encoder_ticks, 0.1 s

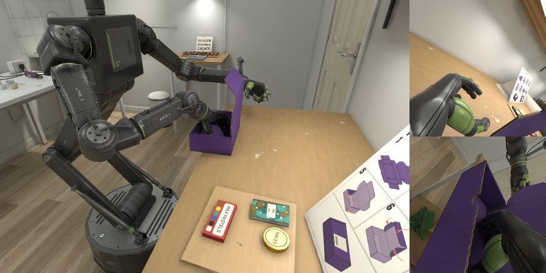R joints 41 32 -61 106 40 -54 -22, 481 -33 794, 43 -6 -90, 22 97 5, 82, tips 8 -4 123, 17 93 125, 4 94 125, -13 94 122, -28 96 107. L joints 33 38 -31 76 118 -38 9, 591 158 905, 4 -98 -20, -100 -4 1, 47, tips 15 -16 124, 23 -78 125, 6 -78 125, -10 -41 66, -22 -39 59. Torso joints 383. Base. Camera 636 -812 1241, -24 84 -48, 97 26 -1
2518,2414,1355,3258,2508,1439,1799,82,8,-4,123,17,93,125,4,94,125,-13,94,122,-28,96,107,2420,2476,1699,2913,3387,1619,2154,47,15,-16,124,23,-78,125,6,-78,125,-10,-41,66,-22,-39,59,383,0,0,2048

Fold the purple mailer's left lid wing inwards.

2510,2412,1345,3230,2520,1454,1782,79,15,1,125,21,94,126,4,94,125,-13,94,122,-28,96,107,2390,2506,1686,2978,3378,1660,2187,48,15,-16,124,23,-77,125,6,-77,125,-10,-41,66,-21,-39,60,382,0,0,2048
